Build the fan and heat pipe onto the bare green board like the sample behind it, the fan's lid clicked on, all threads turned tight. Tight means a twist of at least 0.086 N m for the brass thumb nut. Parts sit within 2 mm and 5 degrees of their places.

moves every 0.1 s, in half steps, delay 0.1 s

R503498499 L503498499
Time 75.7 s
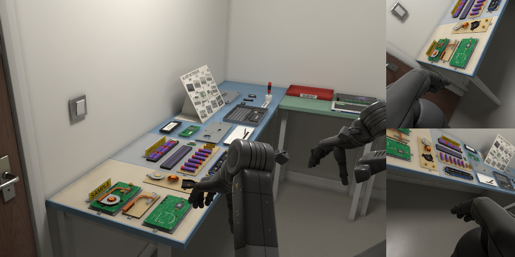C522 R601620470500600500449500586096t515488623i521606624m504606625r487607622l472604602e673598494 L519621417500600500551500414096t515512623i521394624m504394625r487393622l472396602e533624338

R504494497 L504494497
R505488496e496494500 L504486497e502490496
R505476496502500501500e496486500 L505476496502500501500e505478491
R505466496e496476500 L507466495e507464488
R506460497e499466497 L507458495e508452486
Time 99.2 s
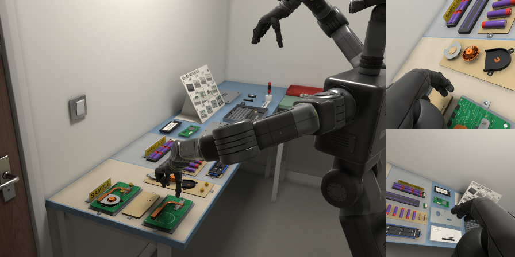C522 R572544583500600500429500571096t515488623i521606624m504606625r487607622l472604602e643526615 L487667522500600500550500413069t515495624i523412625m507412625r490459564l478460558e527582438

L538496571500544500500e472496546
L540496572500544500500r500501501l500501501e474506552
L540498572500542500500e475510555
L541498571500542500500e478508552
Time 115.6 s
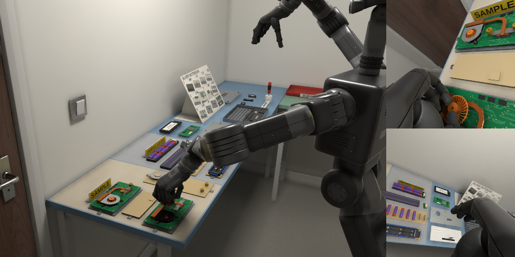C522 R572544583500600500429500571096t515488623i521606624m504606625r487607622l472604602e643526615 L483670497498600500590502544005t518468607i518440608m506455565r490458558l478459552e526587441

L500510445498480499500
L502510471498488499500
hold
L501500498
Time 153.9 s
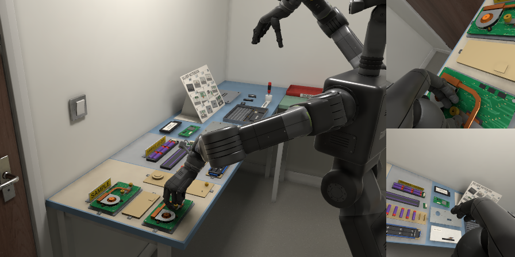C522 R572544583500600500429500571096t515488623i521606624m504606625r487607622l472604602e643526615 L489672503500600501558499581018t515470624i524437625m506436625r490460566l479461560e521593454

L503498499498370499500e486528572
L503498499498386499500
L504500500498412499500
L506504501498448499500
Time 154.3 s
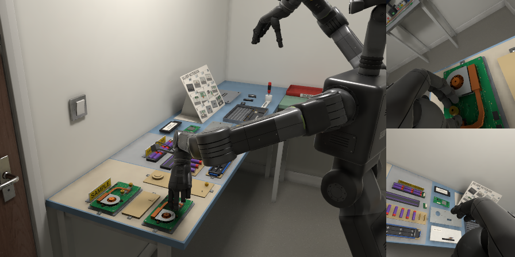C522 R571544583500600500429500571096t515488623i521606624m504606625r487607622l472604602e643526615 L489672503500600500493500600018t515470624i524437625m506436625r490460566l479461560e519598465

L504502500500476500500
hold
hold
hold
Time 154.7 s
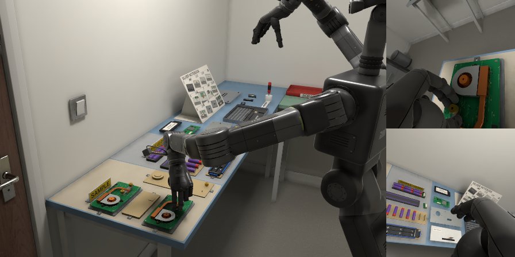C522 R572544583500600500429500571096t515488623i521606624m504606625r487607622l472604602e643526615 L490673503501600500477500597018t515470624i524437625m506436625r490460566l479461560e519599466

Lt500499500i500501500m500502500
Lt500496500i500504500m500505500
hold
Lt500496500i500504500m500505500
Lt500496500i500505500m500505500
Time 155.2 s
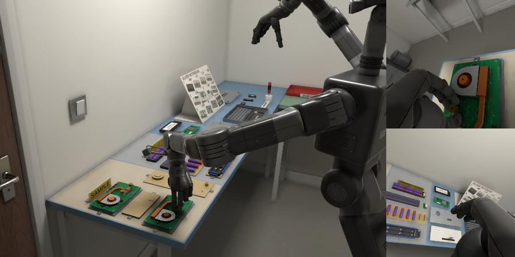C522 R572544583500600500429500571096t515488623i521606624m504606625r487607622l472604602e643526615 L490673503501600500477500597011t515466624i524440625m506441626r490460566l479461560e519599466

Li500505500m500500499
Lt500499500i500501500m500502499
Lt500494498i499502499m500504498r500500499l500499499
Lt501492497i499503498m500506498r500500497l501500497
hold
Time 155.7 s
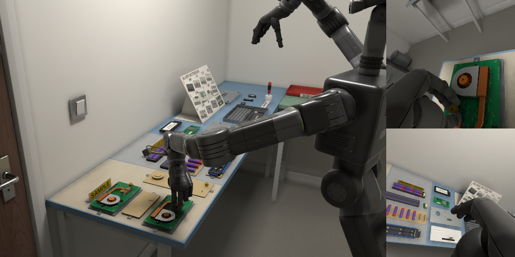C522 R572544583500600500429500571096t515488623i521606624m504606625r487607622l472604602e643526615 L490673503501600500477500597007t515464624i524442625m506442626r490460564l479461558e519599466

L504496500500502500500t501492498i499505499m500507498r500500497l501499497
L504496500500514500500r500500497l501500497
L503496499500532500500t500492498i499505499m500506498r500500497
L503496499500568500500r500500497l500500498
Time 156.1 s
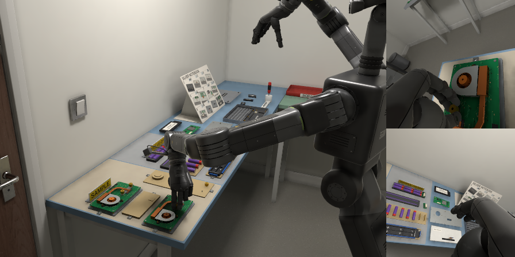C522 R572544583500600500429500571096t515488623i521606624m504606625r487607622l472604602e643526615 L490673503501600500490500600006t516464624i524443626m506443626r491460561l479461555e519599465

L503496499502600501500e503474456
L504496497502620501500t499491497i499504498r500499497l500500498
L504496497502626501500t499490497i499505498l500499498
L503496499500626500500t500488496m500506497
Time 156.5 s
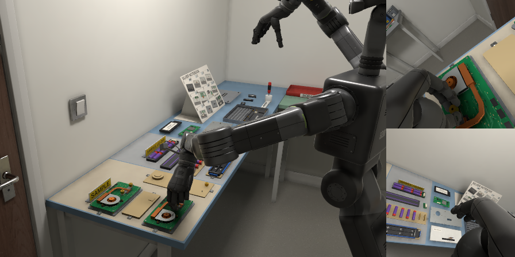C522 R572544583500600500429500571096t515488623i521606624m504606625r487607622l472604602e643526615 L490673503501600500553499585006t516464624i524443625m506444626r491459558l479460553e521594455

L503496499500628500500r499499498l500499499
L501496498500626500500l500499499
L501496498502628501500t499488496r499499499
L501496498502626501500r500498499l500499499
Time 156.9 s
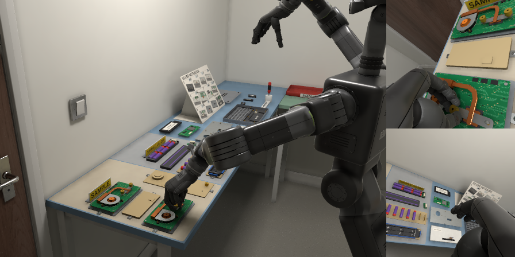C522 R572544583500600500429500571096t515488623i521606624m504606625r487607622l472604602e643526615 L490673503501600499598499518005t517464624i524443625m506444625r490459556l478459551e527588439

L501496498502626501500
L501496498502606501500
L501496498503586499500
L500496500501570498500
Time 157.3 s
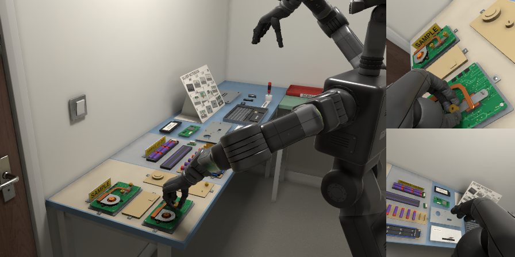C522 R572544583500600500429500571096t515488623i521606624m504606625r487607622l472604602e643526615 L490673502501600499586499449005t517463624i524442626m507444625r490457556l478458551e534582428

L500496500501564498500
L500496500503556499500
L500496500502548501500
L500496500502544501500t497490496i498507497
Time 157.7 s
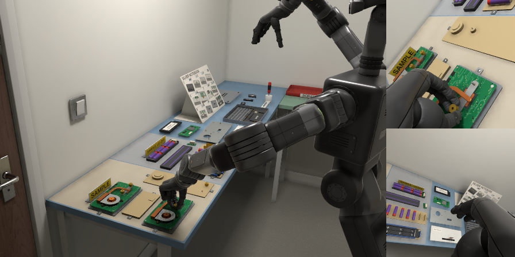C522 R572544583500600500429500571096t515488623i521606624m504606625r487607622l472604602e643526615 L490673502501600500561499421005t517463624i524442626m507444625r490457556l478458551e536581427

L502498501500544500500
L502498501500546500500
L500496500500548500500
L500496500500554500500
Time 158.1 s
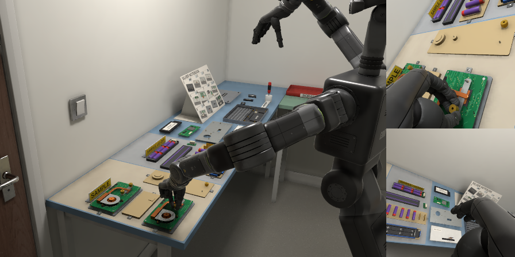C522 R572544583500600500429500571096t515488623i521606624m504606625r487607622l472604602e643526615 L490673502501600500536499407005t516463624i524442625m507444625r490457556l478458551e535581428

L502496501500560500500
L502496501502564501500
L502496501502574501500e475514534
L501496503500596500500
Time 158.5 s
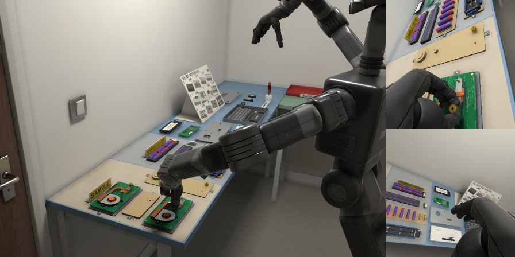C522 R572544583500600500429500571096t515488623i521606624m504606625r487607622l472604602e643526615 L490673502501600500497500400005t516463624i524442625m507444625r490457556l478458551e531584432

L501496503500616500500
L501496503500626500500
L501496503501628498500e458532602
L504496502500628500500
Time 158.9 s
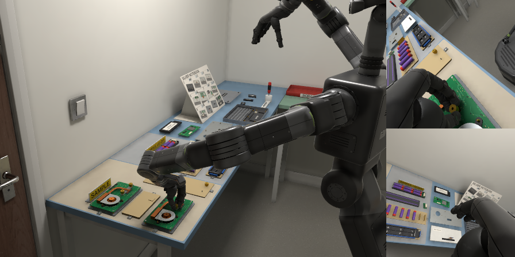C522 R572544583500600500429500571096t515488623i521606624m504606625r487607622l472604602e643526615 L489673503500600500428501430005t516463624i524442625m507444625r490457556l478458551e523590447

L504496502500628500500
L504496502500628500500e474512597
L504496502499630502500
L504496502499630502500
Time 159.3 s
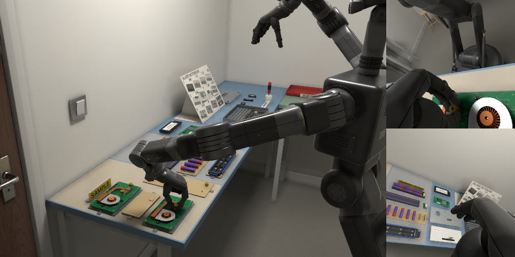C522 R571544583500600500429500571096t515488623i521606624m504606625r487607622l472604602e643527615 L490673503501600501400501505005t516464624i524443625m507444625r490457556l478458551e518593465

L504496502499622502500e490490547
L504496502497606501500
L504496502497580501500
L503496499497546501500
